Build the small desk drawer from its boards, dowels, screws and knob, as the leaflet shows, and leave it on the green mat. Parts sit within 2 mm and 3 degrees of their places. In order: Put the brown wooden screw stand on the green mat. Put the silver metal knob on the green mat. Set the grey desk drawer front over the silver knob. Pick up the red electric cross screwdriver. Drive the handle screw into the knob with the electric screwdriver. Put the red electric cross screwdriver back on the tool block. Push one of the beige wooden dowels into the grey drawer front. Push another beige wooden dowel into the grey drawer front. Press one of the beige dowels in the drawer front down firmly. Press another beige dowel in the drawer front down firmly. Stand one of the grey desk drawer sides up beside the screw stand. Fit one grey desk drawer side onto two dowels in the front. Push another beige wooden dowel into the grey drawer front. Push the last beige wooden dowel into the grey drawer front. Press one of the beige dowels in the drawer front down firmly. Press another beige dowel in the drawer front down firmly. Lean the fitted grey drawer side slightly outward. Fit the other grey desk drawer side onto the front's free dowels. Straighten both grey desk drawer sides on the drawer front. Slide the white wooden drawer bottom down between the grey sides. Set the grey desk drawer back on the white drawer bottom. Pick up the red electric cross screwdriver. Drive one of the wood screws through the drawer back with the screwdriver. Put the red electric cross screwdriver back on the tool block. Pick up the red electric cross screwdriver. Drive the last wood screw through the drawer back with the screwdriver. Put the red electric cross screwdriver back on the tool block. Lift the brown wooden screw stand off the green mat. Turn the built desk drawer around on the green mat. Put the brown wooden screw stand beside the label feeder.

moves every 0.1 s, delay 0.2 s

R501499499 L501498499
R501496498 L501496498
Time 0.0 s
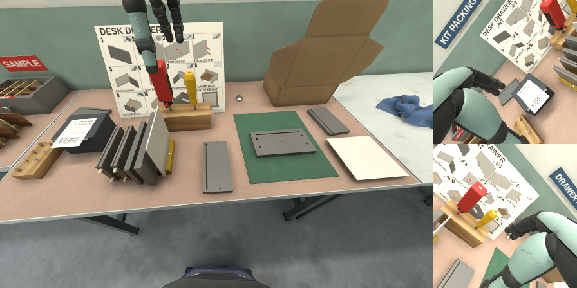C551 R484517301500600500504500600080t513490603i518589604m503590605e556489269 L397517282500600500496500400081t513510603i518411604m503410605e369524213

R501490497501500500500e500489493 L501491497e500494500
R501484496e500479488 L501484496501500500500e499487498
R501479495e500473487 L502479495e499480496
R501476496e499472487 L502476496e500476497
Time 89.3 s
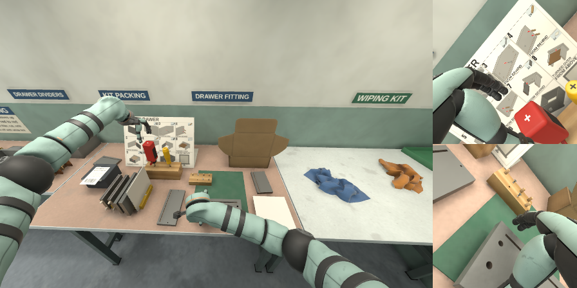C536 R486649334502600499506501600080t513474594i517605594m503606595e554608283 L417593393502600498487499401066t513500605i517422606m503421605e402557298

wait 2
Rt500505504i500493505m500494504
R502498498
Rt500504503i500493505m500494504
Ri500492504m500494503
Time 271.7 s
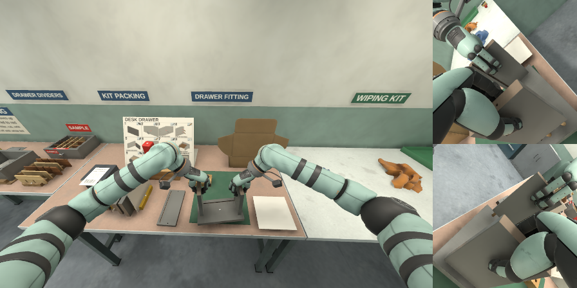C536 R523624336500600500400500490009t513528604i518549605m503550605e597582289 L486616333499600498401499487010t512475604i518454605m503453605e407591291

L500494499
hold
hold
hold
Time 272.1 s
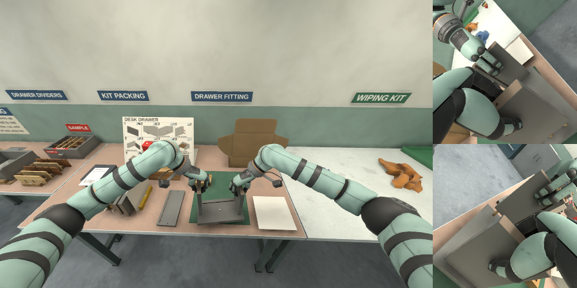C536 R523624336499600500400500490009t513528604i518549605m503550605e597582289 L486614333499600498401499487010t512475604i518454605m503452606e406590291

L500500498501499499500
L500501497502498498500
L500500497502499498500
hold
hold
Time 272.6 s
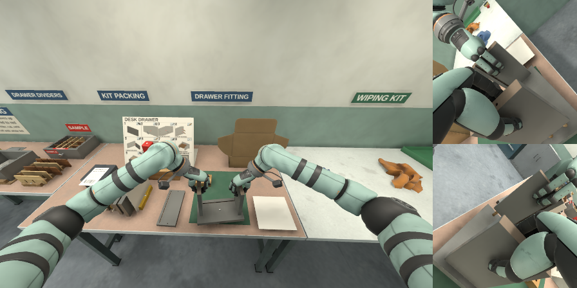C536 R523624336499600500400499490009t513528604i518549605m503550605e597582289 L486615333501600500401501486010t512475604i518454605m503452606e406591290

hold
hold
L500500499
L500501500
hold
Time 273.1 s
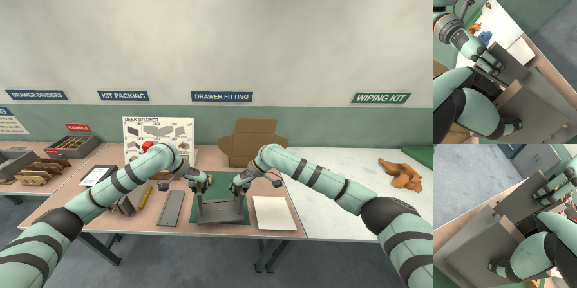C536 R523624336499600500400499490009t513528604i518549605m503550605e597582289 L486615333502600500401502486010t512475604i518454605m503452606e406592290

L501499499
L501500499
L499500499
L499500499
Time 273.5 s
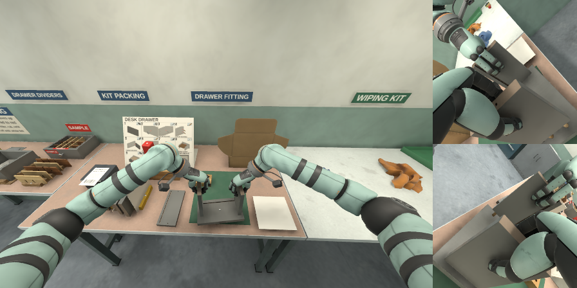C536 R523624336500600500400500490009t513528604i518549605m503550605e597582289 L486616333502600500401502486010t512475604i518454605m503452606e406592290

L499500498
L500501498
Lt503488497m500504498
hold
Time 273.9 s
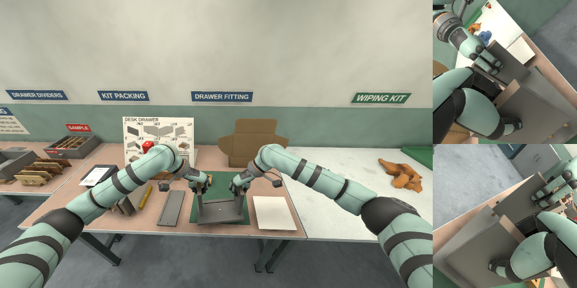C536 R523624336499600500400499490009t513528604i518549605m503550605e597582289 L486616333502600500401502486010t512475604i518454605m503452606e406592289

L501501499
L501502499
L500504499
hold
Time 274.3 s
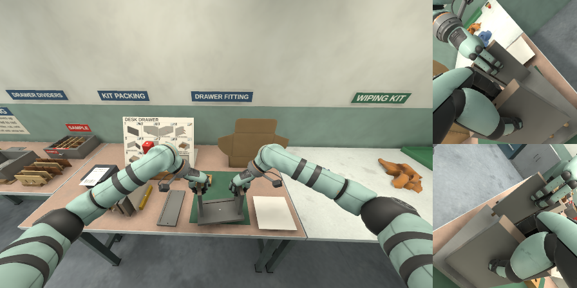C536 R523624336499600500400500490009t513528604i518549605m503550605e597582289 L486616333502600500401502486010t512475605i518454605m503453605e406592290

hold
hold
L501499499
L501495499
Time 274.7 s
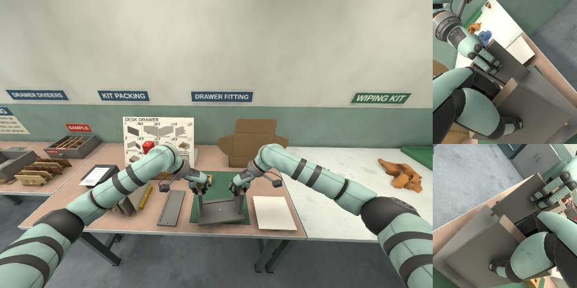C536 R523624336500600500400500490009t512528604i518549605m503550605e597582290 L486617333502600500401502486009t513475605i518454605m503453605e406593290

L500494499
L500493499
hold
hold
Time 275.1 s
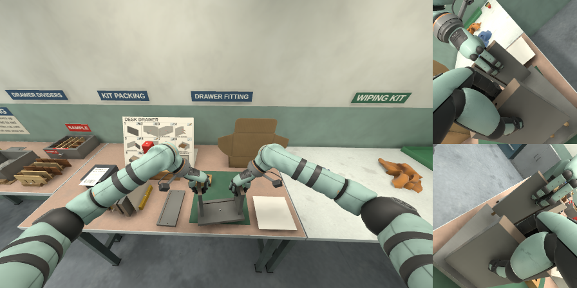C536 R523624336500600500400500490009t513528604i518549605m503550605e597582289 L486616333502600500401502486010t513475605i518454605m503453605e406592290

hold
L500498499t501487496
hold
hold
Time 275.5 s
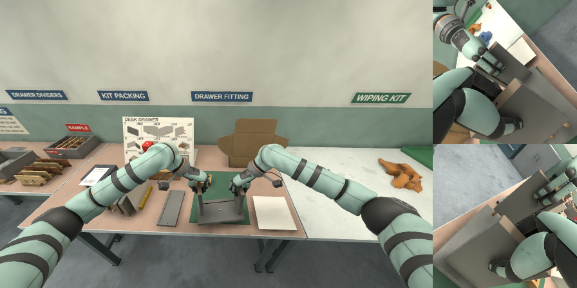C536 R523624336500600500400500490009t513528604i518549605m503550605e597582289 L486615333502600500401502486010t513475605i518453605m503453605e406591290

L499499498499501500500
L498499497499503499500
L498499497500503499500
L498500497500503499500
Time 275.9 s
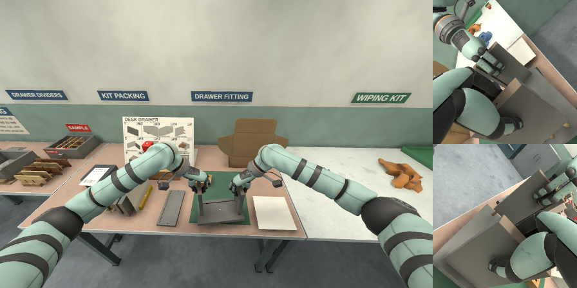C536 R523624336499600500400499490009t513528604i518549605m503550605e597582289 L486615333502600500401502487010t513475605i518453605m503453605e406591290

hold
Lt500488497
hold
hold
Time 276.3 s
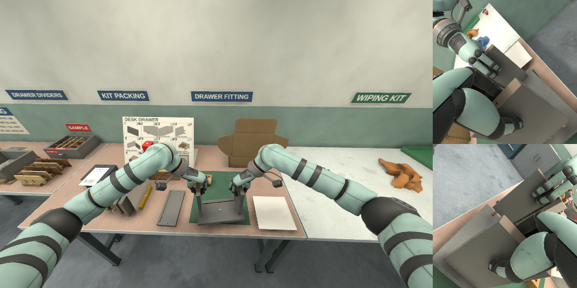C536 R523624336499600500400500490009t513528604i518549605m503550605e597582289 L485615332503600499400503491010t513475605i518453605m503453605e405592289

L501498500
hold
hold
hold
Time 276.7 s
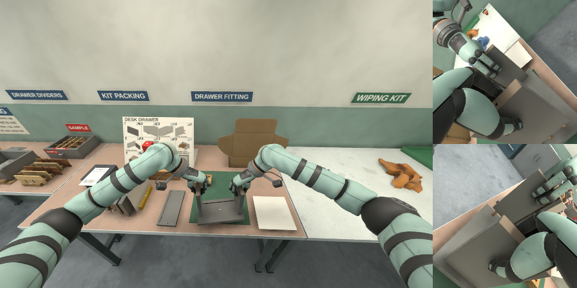C536 R523624336499600500400500490009t513528604i518549605m503550605e597582289 L485615332503600499400503491010t512475605i518454605m503453605e405592289

L500498498500499500500
L499498498500498501500
L499498498500498501500
hold
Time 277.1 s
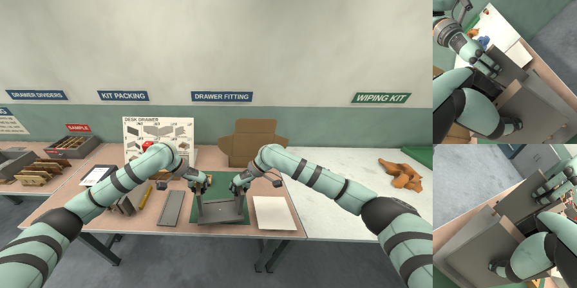C536 R523624336499600500400499490009t513528604i518549605m503550605e597582289 L485615332503600499401503490010t512475605i518454605m503453605e405592289

hold
L501500499
L501501500
L501501500
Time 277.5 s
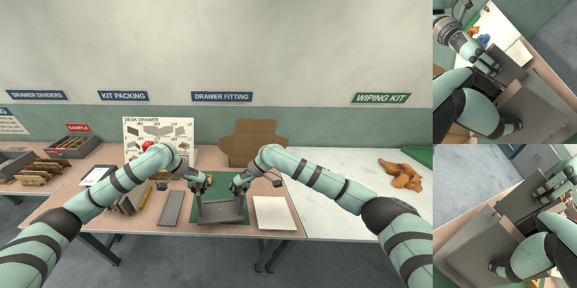C536 R523624336499600500400500490009t513528604i518549605m503550605e597582289 L485615332502600499401502488010t512475605i518454605m503453605e405591289

hold
L500499499
L499499499
hold
L499499498
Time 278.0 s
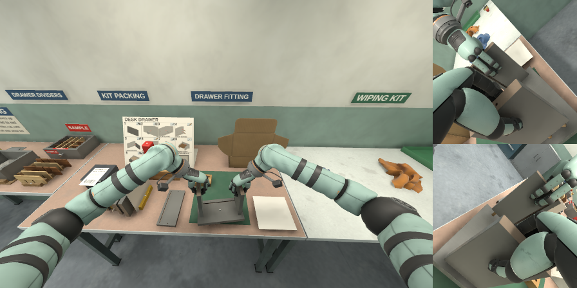C536 R523624336499600500400499490009t513528604i518549605m503550605e597582289 L485616332502600499401502488010t512475605i518454605m503453605e406592289

L500500498
hold
hold
hold
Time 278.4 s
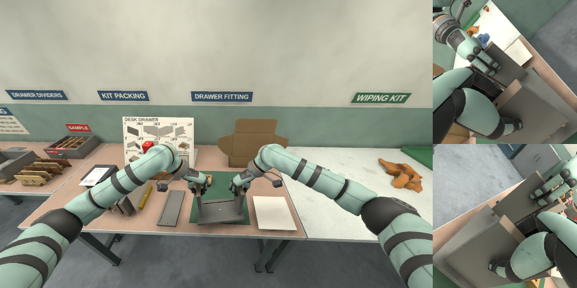C536 R523624336499600500400499490009t513528604i518549605m503550605e597582289 L485617332502600499401502488010t512475605i518454605m503453605e405592289

L501501499
L500503499
L500502499
hold
hold
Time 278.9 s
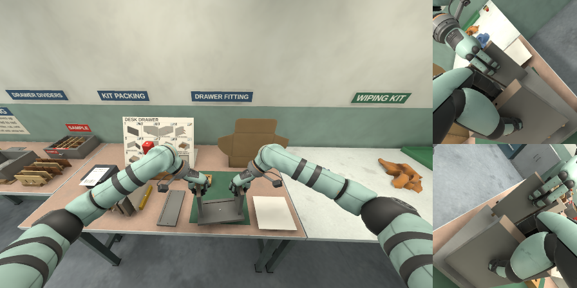C536 R523624336499600500400500490009t513528604i518549605m503550605e597582289 L485618332502600499401502488010t512475605i518454605m503453605e406593289

L500501499t503476491i499516492m501506497
L500502499t506463481i498524485m501511494
L500502499t507457474i498528481m501514492
Lt507457474i499529481
hold
Lm497514492
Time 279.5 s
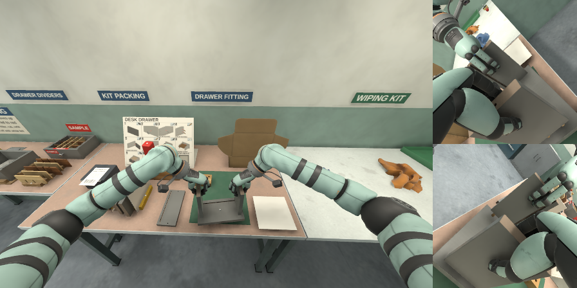C536 R523624336500600500400500490009t513528604i518549605m503550605e597582289 L485618332502600499401502488008t512474604i517455604m504454604e406593289

Rt501516494i499490496m501493497
Rt504529486i499481491m501488494 L500504498
Rt506540474i499473484m501484491 L500507497
R500501499t507540474i500473484m501484491 L500509498
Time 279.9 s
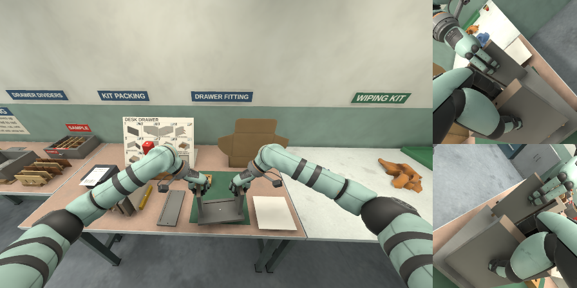C536 R523624336500600500400500490009t513528604i518549605m503550605e597582289 L485618332502600499401502488007t512474604i518455605m506454604e406593289

R500503499 L501511498
R501505500m498485492 L501512499t508457473
R501507500 L501513499t507456472i498527483
R500508500 L501514499e504512495
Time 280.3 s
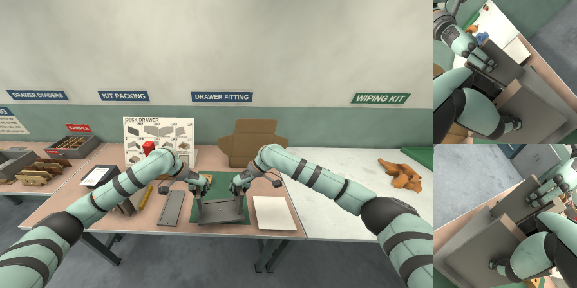C536 R523624336499600500400499490007t513529603i517549605m505549605e597582290 L485620332502600500401502488007t512475605i517455604m505454604e406594289

R500509500 L500515500
R500510499 L500516500
R500511499 L500517499
hold
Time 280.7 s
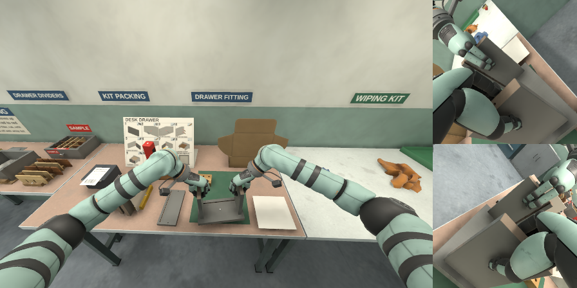C536 R523625337499600501400499491007t513529604i517548604m508549604e597583291 L485622333502600500401502488007t512474604i518455604m505454604e407596289

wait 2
L500515500
R501509500
L500516500
R501510501 L500516500
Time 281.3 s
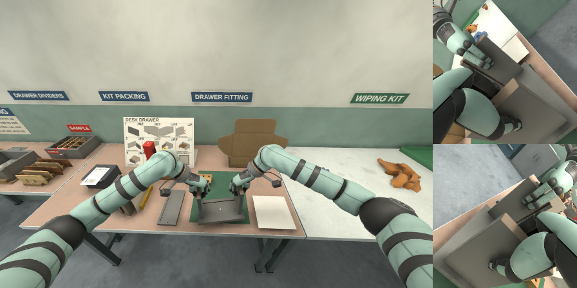C536 R523625337499600501400499491007t513528604i517548604m507548604e597583291 L486623333503600500401503488007t511475604i517456604m505455603e407597289

hold
R501510500
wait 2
R501505500t505538477i499475486m497486494 L499511500t508457475i498524485m499511495
R501500500t504533483i499479490m497489496 L499507500t506462481i499520489m499509497
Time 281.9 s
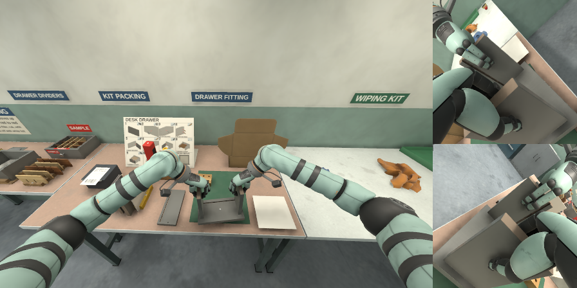C536 R523625337499600501400499491007t513528604i517548604m507548604e597583291 L486623333502600500401502488007t511476604i517456604m505456603e407597289

R501499501t503526488i499483492m496491496 L500503500t505469487i499515492m499507498
Rt502521491i499486494m497492496 L500500499t504473490i499512494m498505498
Rt501518493i498487495m499492497 L500499498t504476492i500511495m499505498
R501499497t501516494i497489495m500493497 L500500497t503479493i500510496m500504499
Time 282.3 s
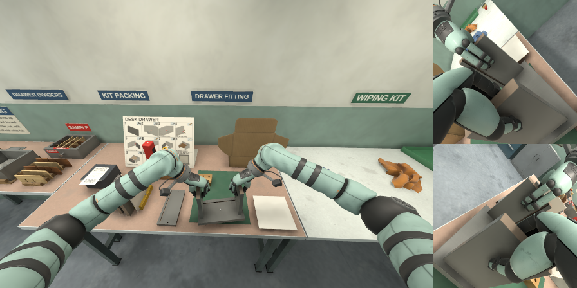C536 R523624336500600500400500491008t514528604i520549605m504549605e597582290 L486622332502600499401502488008t511476605i517456604m505455604e407596288

Rt501515495i499490496m499494497 Lt503481494i500509497
R500499499t501514495 Lt502482494
Rt501510497i500493498m500496498 Lt502487496i500507497m500504498
Rt500504499i499498499m501499500 Lt501496499i500503499m500501499
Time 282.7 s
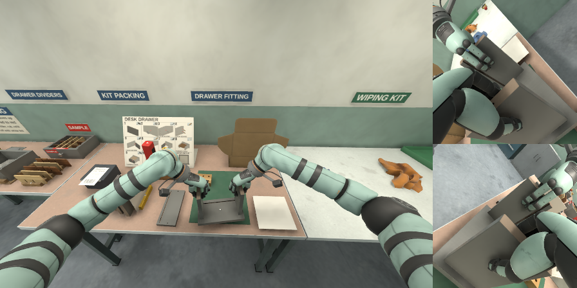C536 R523624336499600500400499490009t513528604i518549605m504549605e597582289 L485622332502600499401502488009t511475605i517454605m504454605e406596287

Rt501500500i499500500m501500500 Lt500501500i500500499m499500500
Rt500499500i500501500m500501500 Lt500501500i500499500m500499500
Rt500498500i500502500m500502500 Lt500501500i500498500m500498500
Rt500498500i500502500m500502500 L500500499t500502500i500497500m500497500
Rt500495500i500506500m500506500 Lt500505500i500492500m500493500
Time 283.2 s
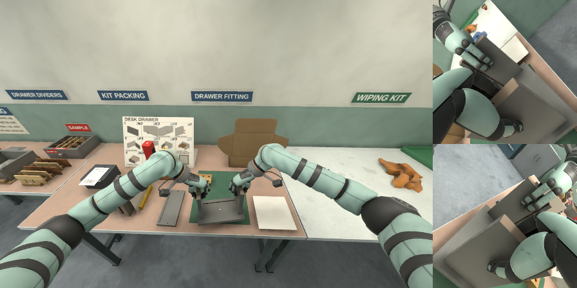C536 R523624336499600500400500490012t513526604i517551605m504551606e597582289 L485622332502600499401502488013t511478605i517453605m504453604e406596287

Rt500490500i500511500m500511500 Lt501508499i500487500m500488500
Rt500489500i500512500m500512500 Lt501509500i500485501m500485501
Lt501506500i500489500
Rm499504500 Lt501502500
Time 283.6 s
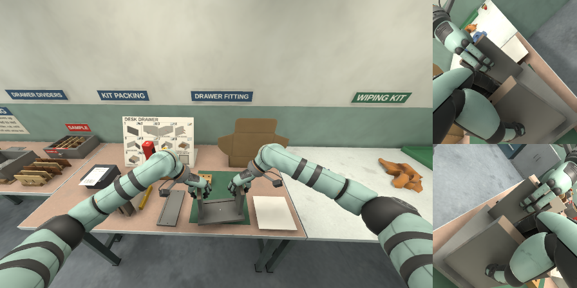C536 R523624336500600500400500490028t513519604i517559605m504560606e597582289 L485622332502600499401502488028t512483604i517443605m504443604e406596287

hold
hold
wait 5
R500498499 L500497499
R500492499 L500488499
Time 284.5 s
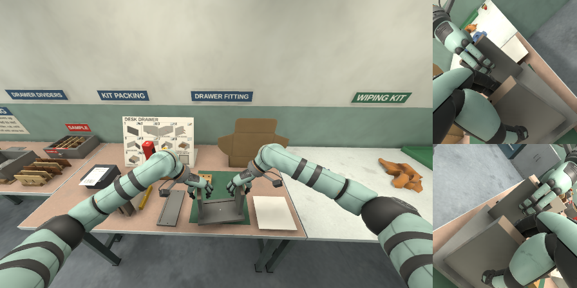C536 R523624336500600500400500490040t513513604i517565605m503565606e597582289 L485622332502600499401502488040t513487604i517434605m504435605e406596287

R500484499 L500478499
R500476498 L500471499
R500471498 L500470499
R500472499 L500480499
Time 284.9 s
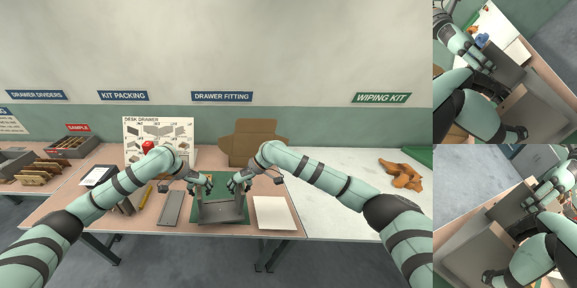C536 R523619336499600500400499491040t513513604i517565605m503565606e598580289 L485616332502600499401502488040t513487604i517434605m504435605e406593289

R500477499
R500487499
R500495499
hold
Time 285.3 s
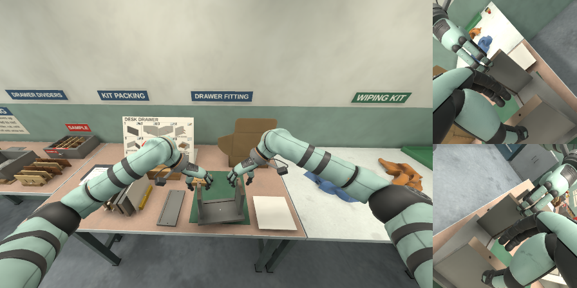C536 R523609336500600500400500490040t513513604i517565605m503565606e599574291 L485610332502600499401502488040t513487604i517434605m504435605e405588291

hold
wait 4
R503496502499504499500t500505500i500495500m500494499 L493493506501500497500
R506493505498508497500 L485487514501500495500
R508490508497512496500t500505500i500495500m500495500 L477483521501501493500
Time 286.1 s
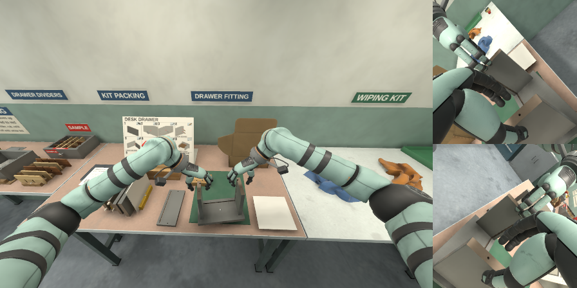C536 R523609336500600500400500490040t513513604i517565605m503565606e599573291 L485610332502600499401502488040t513487604i517434605m504435605e405588291

R510488510497515496500t500504500i500495500m500495500 L471479526501501490500
R511487511496516496500t500504500i500496500 L469477529501501489500e497496499
R511487511496516495500t500504500 L471477528502500490500e500495502
R511487511496517495500t500501500 L477481522502500493500e501494504
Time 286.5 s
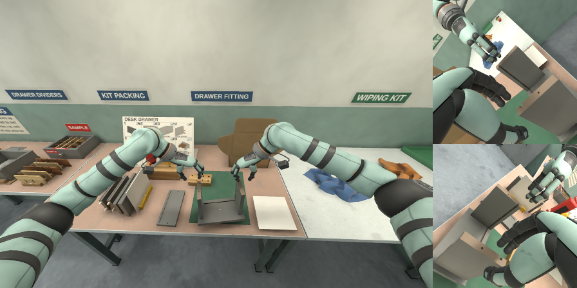C536 R527605339504600495400505508028t513518604i517559605m503559605e600569292 L476603341514599500401514489040t513487604i517434605m504435605e401586290

R512487511496517496500t500504499i500496499m500498500 L484487515501500495500
R512487511496516496500t500501500i500499500m501500500 L492492508501500497500
R511487511496516495500t500505499i500497499m500499499
R512489511496517495500t500500501i500502500m500501500 L500498499
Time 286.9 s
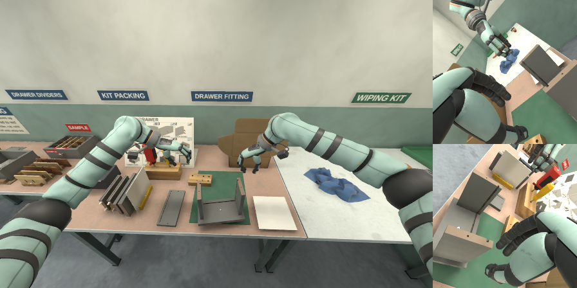C536 R532600344509599487406513532022t513522604i517556605m503556605e601562292 L466595352526597502404526490040t513487604i517434605m504435605e401584291

R512492510496517496500
R512496509496516496500i500502501
R513500508496516495500
R514508507496516495500
